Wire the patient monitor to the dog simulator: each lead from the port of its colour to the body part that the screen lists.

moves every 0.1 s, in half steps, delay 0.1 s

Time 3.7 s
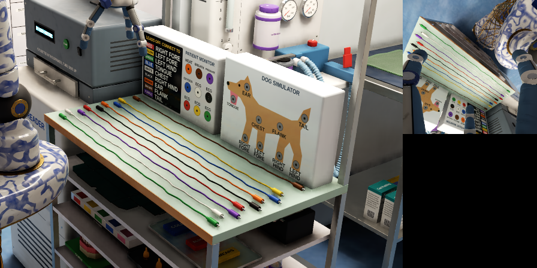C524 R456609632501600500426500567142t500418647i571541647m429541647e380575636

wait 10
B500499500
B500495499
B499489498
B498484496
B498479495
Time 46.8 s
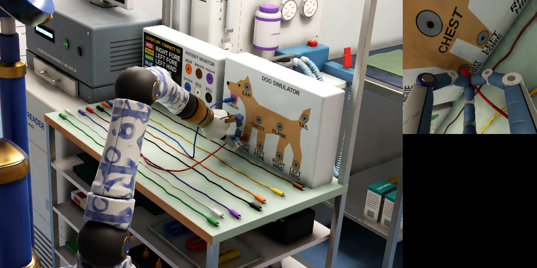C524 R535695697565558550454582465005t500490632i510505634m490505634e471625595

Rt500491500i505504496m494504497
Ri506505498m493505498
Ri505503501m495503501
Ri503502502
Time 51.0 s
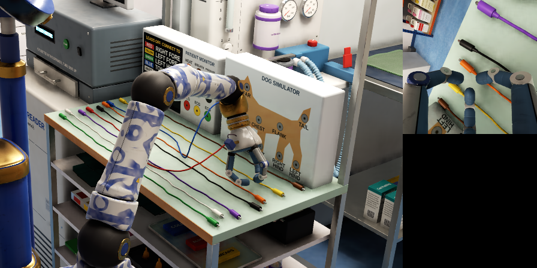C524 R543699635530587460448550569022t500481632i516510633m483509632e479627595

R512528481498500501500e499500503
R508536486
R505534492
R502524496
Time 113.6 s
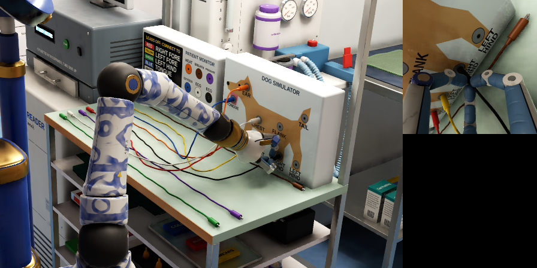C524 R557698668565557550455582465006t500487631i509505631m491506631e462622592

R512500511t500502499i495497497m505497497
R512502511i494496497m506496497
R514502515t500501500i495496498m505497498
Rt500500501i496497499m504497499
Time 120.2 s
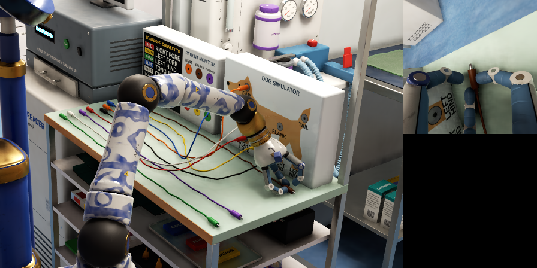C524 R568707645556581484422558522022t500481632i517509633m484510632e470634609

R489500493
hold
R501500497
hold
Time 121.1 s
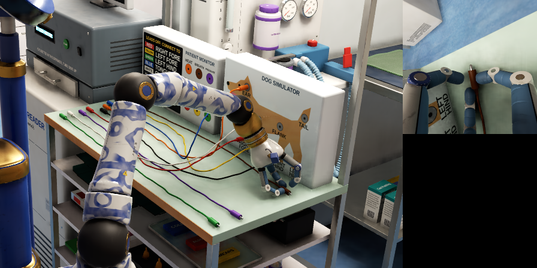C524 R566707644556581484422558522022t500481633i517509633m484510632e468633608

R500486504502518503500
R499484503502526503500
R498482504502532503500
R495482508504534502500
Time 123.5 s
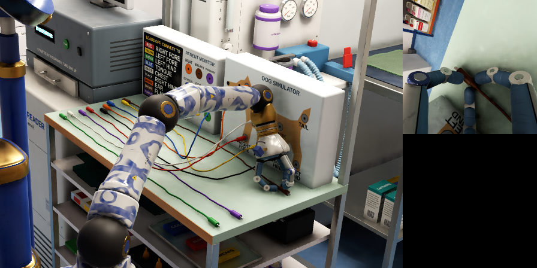C524 R563708644528587458452550572019t500481632i515507632m485508632e481650620

Ri495498500m505498500
Rt500502499i497499498m503499498
Rt500504498i497499497m504499497
R498506501m503499497
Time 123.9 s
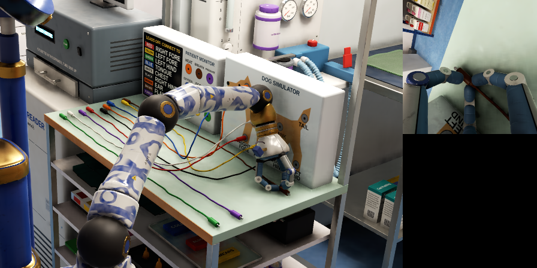C524 R562708644528586458452550572014t500480632i511506632m489506633e481650620

hold
R501504502t500501501
R501502502
R500498500
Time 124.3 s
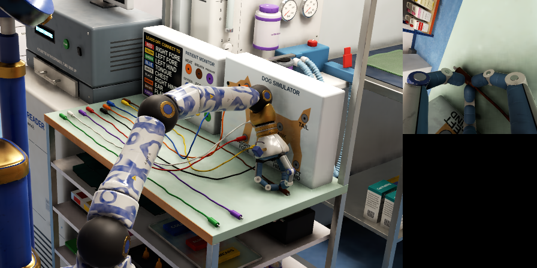C524 R562708645528586458452550572011t500483630i510506631m490505631e481650621

R500496500
R500492500t500502500i497499499m503499499
R500486500t500503499i497498499m504498498
R500480500t500504499i496498498m504498498
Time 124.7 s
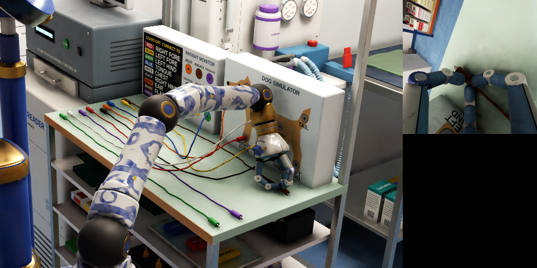C524 R562708645528586458452550572010t500483631i510506630m491505631e482650620

R500478500t500504499i495497497m505497497
R500478500i494497497m506497497
R500480500t500503499i493497496m507497496
R500488500t500504498i492496495m508497495
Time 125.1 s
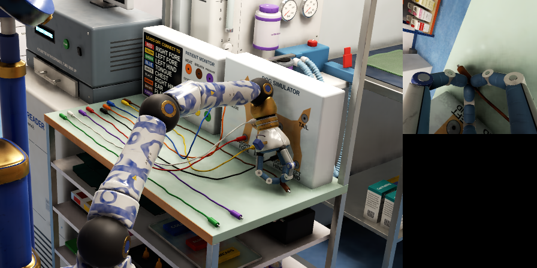C524 R562703645528587458452550572006t500487630i510504631m491504631e482649619

R500496500i491496494m509496494
Rt500504498i490495493m510496493
Rt500503499i489496493m511496493
Rt500503499i488496492m512496492
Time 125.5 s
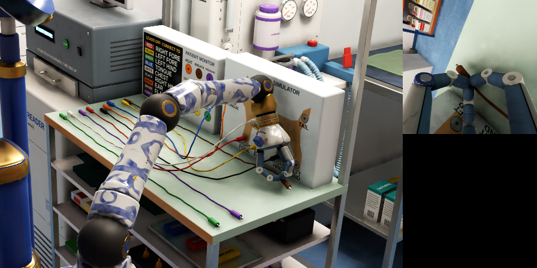C524 R562702645528587458452550572003t500491628i509503631m491502631e482649619

Rt500504499i487496492
R500498500500498500500i486495490m514495490
R499494498499494498500t500505498
R495490496499488498500t500506497i485494489m515494489
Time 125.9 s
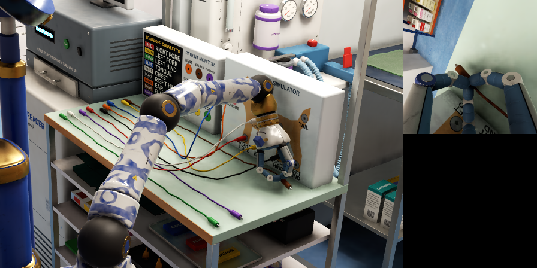C524 R562701645528587458451550572002t500491629i509502632m491502632e482649619

R492486495500480496500t500504498i487495490m514495490
R491480494500470496500t500503499i488496492m512496492
R489476493499466494500t500502500i490497494m510497494e450454472
R487472491499466494500t500500501i492498495m508498495e449454468
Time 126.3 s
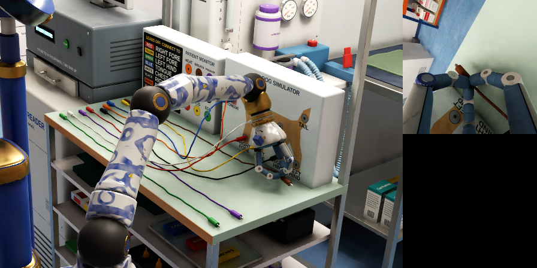C524 R561698644537585463442552563002t500492629i509502632m491502633e476642616

R485468491499464494500i493499496m507499496e455452458
R484464489500464493500t500499501i494499497m506499497e459452450
R480460491499466494500i495500498
R479456492499466494500t500498502i496500498m505500498
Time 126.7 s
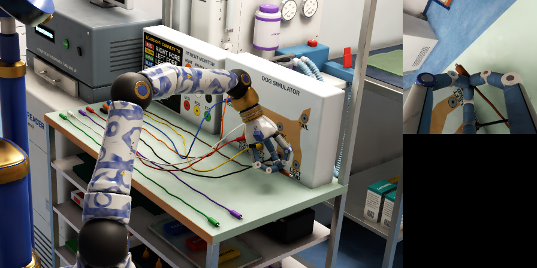C524 R558692642550583475430556545002t500491630i509503633m491502633e465632607

R478454495499464494500m504500498
R476452499499464494500i496500498
R474454507499466494500
R475458516499466494500m504500498
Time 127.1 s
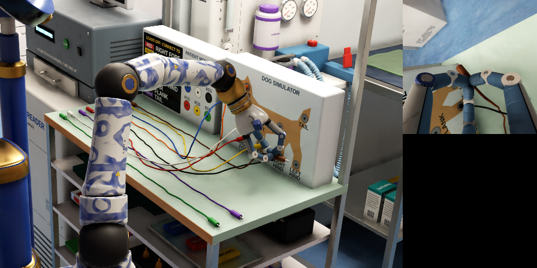C524 R554681642559580489424560524003t500490631i509503633m491503634e459622592

R475464525499464494500t500499501i497500498
R476470534499464494500
R476480541500466496500
R478490544500466496500
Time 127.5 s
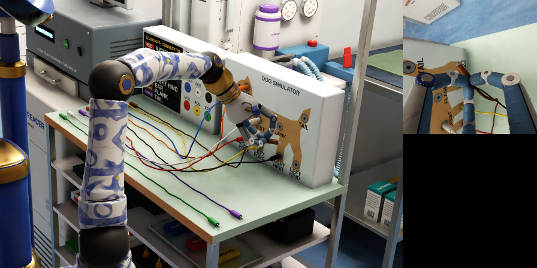C524 R548673647564577505423564502003t500490631i509503634m491503634e458618581

R483500544499464494500
R489508542499464494500
R500514538501464494500
R512514530501464494500t500499501
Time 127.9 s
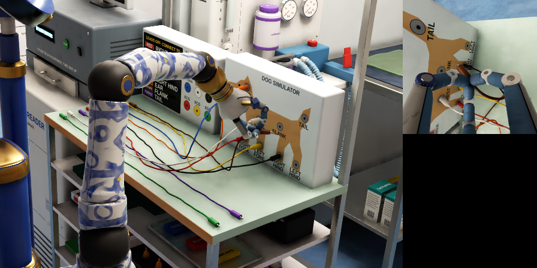C524 R544673658564574521428567481003t500490631i509503634m492503634e459617578

R518510522500464496500
R521508518500466496500
R522504512501470494500
R518502510500476496500
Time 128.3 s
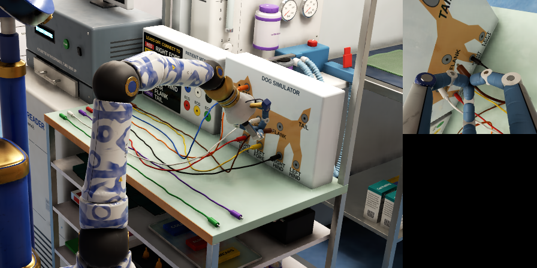C524 R548675664559572537439570463004t500490632i509503634m492503634e462617577

R514500508501486497500
R509500506502494499500
hold
R503500501
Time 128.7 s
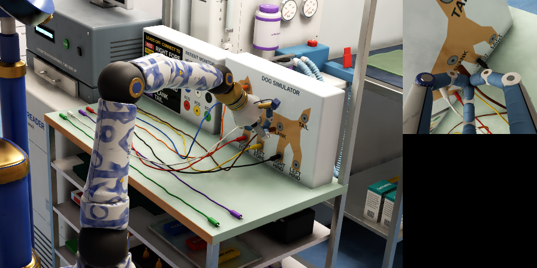C524 R551675666556570545446571456004t500490632i509503634m492503634e464617578

hold
hold
R499498503502500499500
R501498506
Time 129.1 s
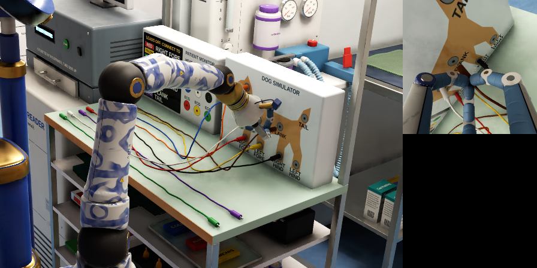C524 R551675666555570545446571456004t500490632i509503634m492503634e464617578

R505500508501500497500
R507500507502500496500
R509500506
R508500505
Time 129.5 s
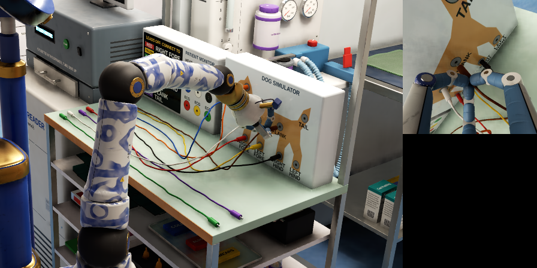C524 R552675668557568546447573457004t500490632i509503634m492503634e464617579

R506500506
R505498504
R506500501
R507502500
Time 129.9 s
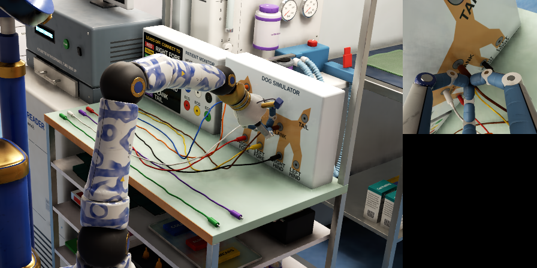C524 R553675669557568546447573457004t500490632i509504634m492504634e465618580

R507502503
R504504507
R504500507
R504496507
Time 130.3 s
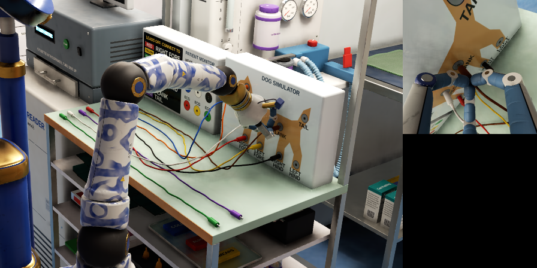C524 R554675669557568546447573457004t500490631i509505634m492504634e465618581

R505498504
R507502503
R507502500
hold
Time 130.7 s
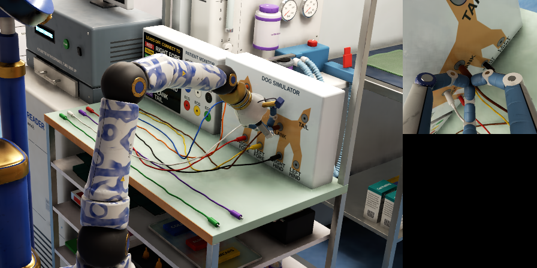C524 R554675670557568546447573457004t500490631i509505634m492505634e465618581

hold
hold
R505500504506500494500m503499498
R508500505509500487500i498499499m502499499
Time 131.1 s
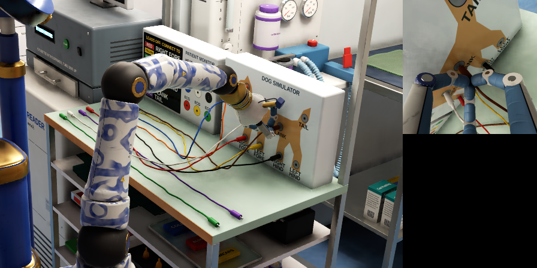C524 R554675669557568546447573457004t500490631i510505634m492505634e465618581

R509500506509500485500t500500501i499499499m501500499
R510498508510500486500t500501500m500499498
R511498507508500490500t500501500
R513500509i498496499
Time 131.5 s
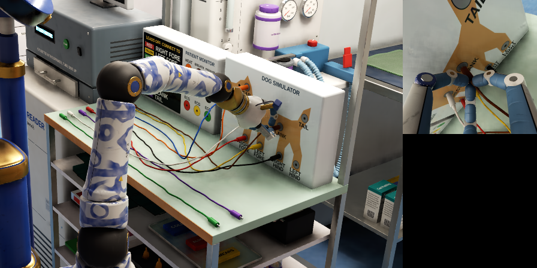C524 R555674670563559550454581462007t500489633i510508633m490507634e463618580

Rm502497499
Ri499495500m503496499
Ri499495501m504496499
Ri499494501
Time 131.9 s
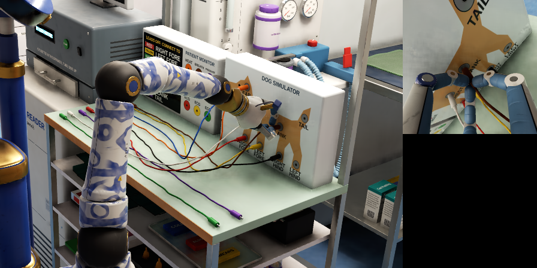C524 R555674670564557551456582463007t500490632i509508632m489507632e463618581

Ri498494501m505496499
hold
Rm506496499
R506502506t500498500i500497501m503498499
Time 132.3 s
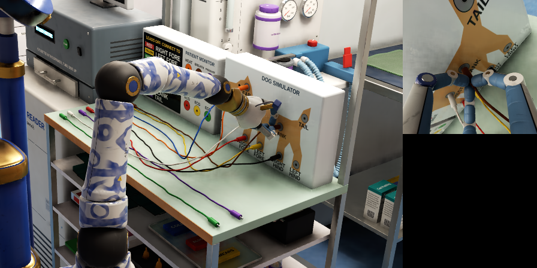C524 R555674670564557551456582463006t500490632i510505632m490505633e463618581

R501498502i500497501e495500503
R497502499t500498500m502499498e490500504
R494508499501504502500i500498499
R494510499501506502500m501500498
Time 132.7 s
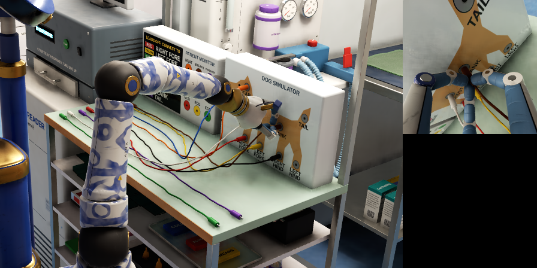C524 R555674670564557551456582464007t500488632i511504634m491504633e462618581

R497506499i500501499m499501500
Rm498502500
Ri500502499m498502501
Ri498502500m504498501
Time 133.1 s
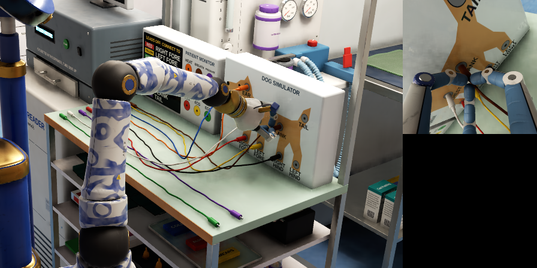C524 R555676670565557550454582465007t500487633i511503633m491505632e460618582

Rm504498501
hold
Rt500502499i497500498m502499498
Rt500505497i493498495m506497494
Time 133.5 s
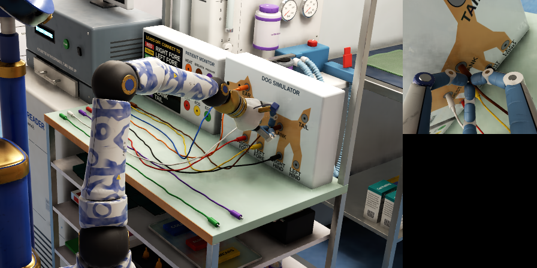C524 R554676670565557550454582465006t500487633i511504633m492504634e460618582

Ri492498495
Ri494498497m505498497
Ri493499497m506498497
Ri493498496m506497496
Rt500502499i492498495m507497495
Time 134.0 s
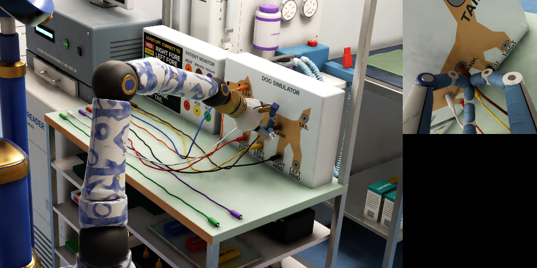C524 R554676670565557550454582465002t500491630i510503632m493503632e460618582

Rt500503499i491497495m508496495
Ri490497494m509496494
Rt500504498m510496493
Rt500505497i489496492m511495492
R504500502i488495492
R507500503t500506497i487495491m512494491
R510500505t500506496m513493490
R513500506i486494489m514493489
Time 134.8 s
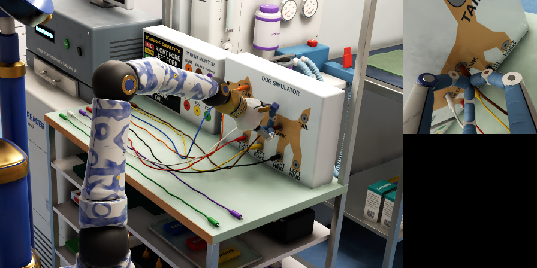C524 R555676670565558550454582465002t500493630i510504633m493504633e460618582

R515502509t500506496i485493489m514492489
R516502511
R518504514
R518504514
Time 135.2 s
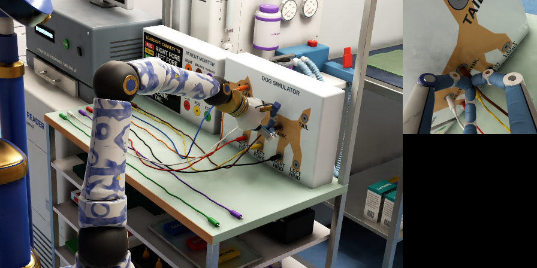C524 R555675670565558550454582465002t500495629i510505633m493506632e461618583

hold
R517506513
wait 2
R514504510t500502499i486491491m513490491
R509502506t500501501i489493494m511491494
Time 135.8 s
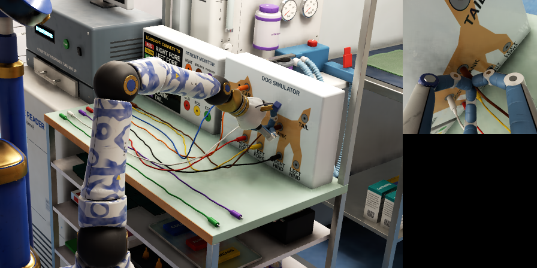C524 R556675671565558550454582465002t500495628i510506632m492507632e462619583

R504502502t500499501i490494495m509493495
R499500498t500499502i492495496m507494496
R499500498t500499501i493496496m506495496
Rt500499501i494497497m506496497
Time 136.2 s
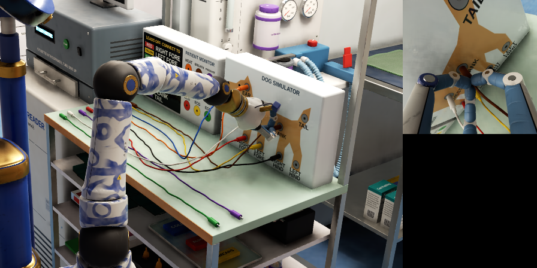C524 R555675670565558550454582465002t500493630i510504633m492505633e461618582

Ri494498497m505497497
Rt500499501i495498497
Ri495499497
Rt500497501i498500498m502499498
Rt500492501i503503499m496503499
Rt500490501i506505499m492505499
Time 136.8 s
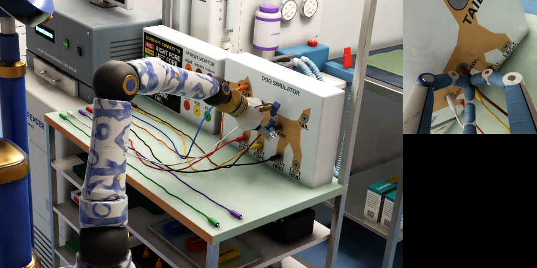C524 R555675670565557550454582465004t500491631i510504633m492505633e461618582

Rt500491501i506505500m491505500
hold
Rm497501500
Rm499500500
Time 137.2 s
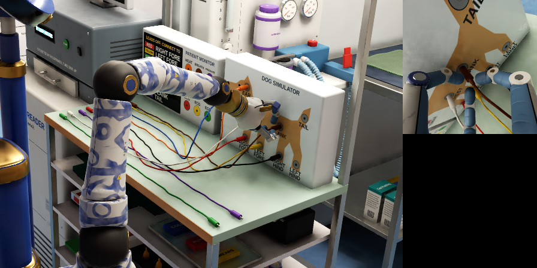C524 R555675670565557550454582465022t500481632i516509633m484509632e461618582

hold
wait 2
R495496496
R490494492
R484492486
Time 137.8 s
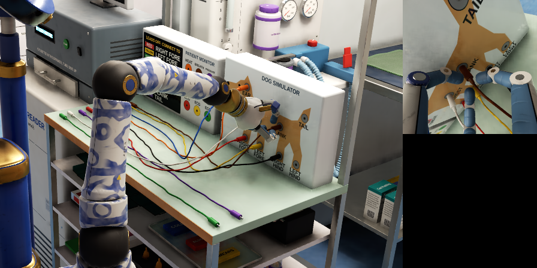C524 R554675670565557550454582465023t500480633i516509633m483509632e461618582

R478490481500504500500
R471490476499512503500
R466490472500520507500
R463492464501528509500
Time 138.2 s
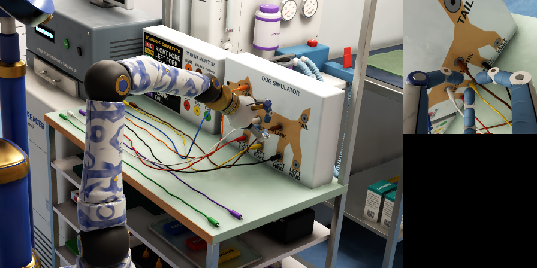C524 R549673665567558546451581468023t500480633i517510633m483509632e457616577

R462494455501534509500
R459496450502538511500e481496474
R457500447502538511500e483496473
R456504445500536512500e475498483
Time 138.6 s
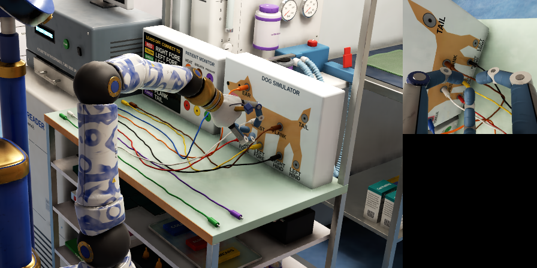C524 R541672655572563529439577484023t500480633i517510633m483509632e453615570

R459506446500536512500e459502495
R459508443499538510500e453506501
R461510442499538510500
R465514444500536512500
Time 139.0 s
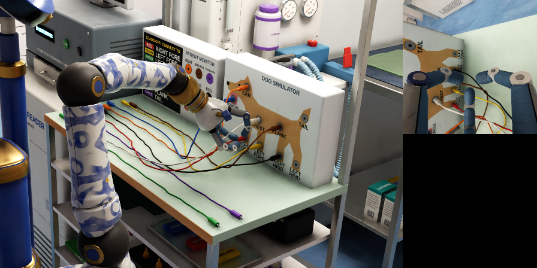C524 R532675642572569510431572502023t500480633i517510633m483509632e445615568

R465518444500538512500
R467520443500538512500
R467520443500536512500
R468524445501536513500e489502497
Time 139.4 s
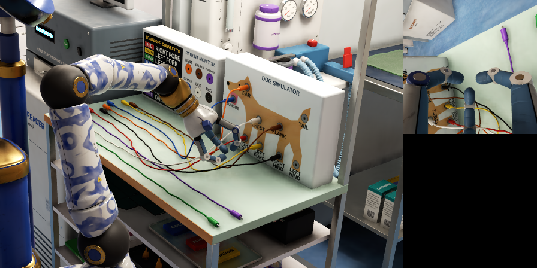C524 R524679629566575492428566522023t500480633i517510633m483509632e437617569

R471528445501536513500e505498492
R473530446500536512500e504498495
R473532446500538512500e508498497
R476534451500538512500e513496501
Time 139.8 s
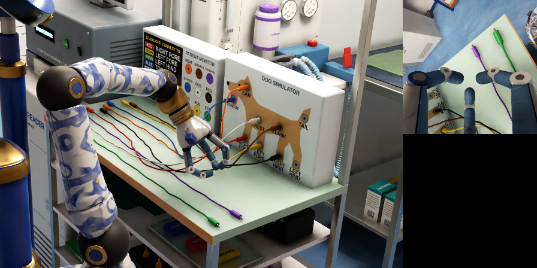C524 R517685617555580477432560542023t500480633i517510633m483509632e435618568

R483536454500536512500e514498508
R488536462502536511500e522496510
R493536469502534511500
R495532477500530512500
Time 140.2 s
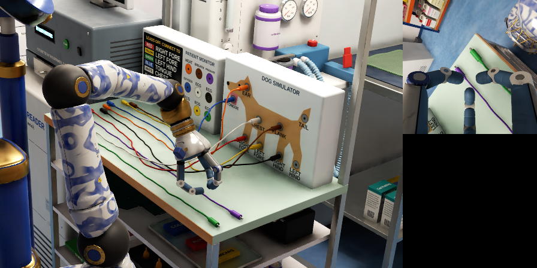C524 R513693607541584465442554561023t500480633i517510633m483509632e438617569

R499526484501524509500
R503520489500516504500
R501516494
R502508499501502502500
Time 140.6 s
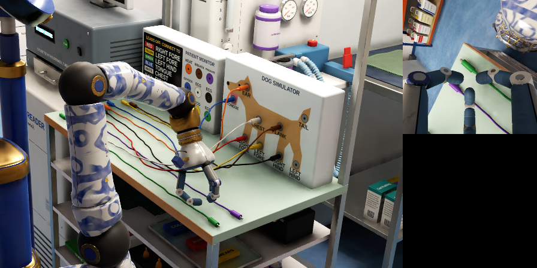C524 R513699604530586459449551569023t500480633i517510633m483509632e445616570

R500502500501500502500
R500500500
hold
R502502499
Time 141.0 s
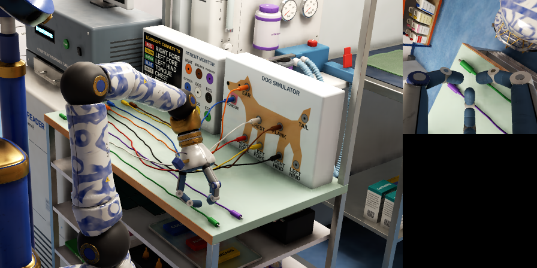C524 R513700604530586460449550570023t500480633i517510633m483509632e446616570

R506508491
R511516484
R511528484500498500500
R510538486
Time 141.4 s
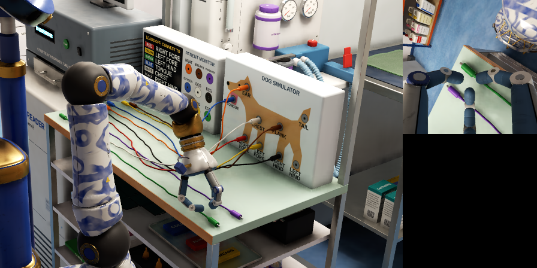C524 R514702602530586460449550570023t500480633i517510633m483509632e447616570

R506536491
R502526496
R500514500e508500502
Ri498500501m502500501
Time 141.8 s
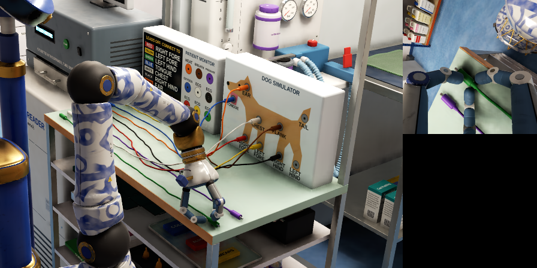C524 R516709600530586460448550569022t500480632i516508632m484508632e450616572

Ri496500501m504500501
R500508500i496500501m504500501
R500508500i496500501m504499501
R500508500t500500501i495500501m504499501
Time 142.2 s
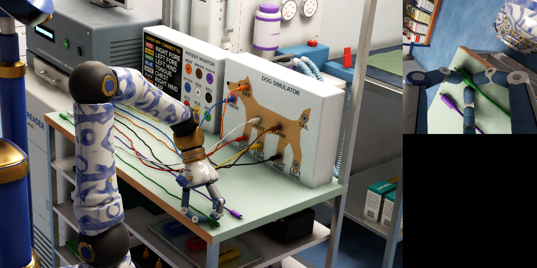C524 R516709600530587460448550569018t500479632i514506632m486506632e451615571

Rt500501500i495500500m504499500
Rt500504498i496500497m504500497
R499508498t500505498
hold
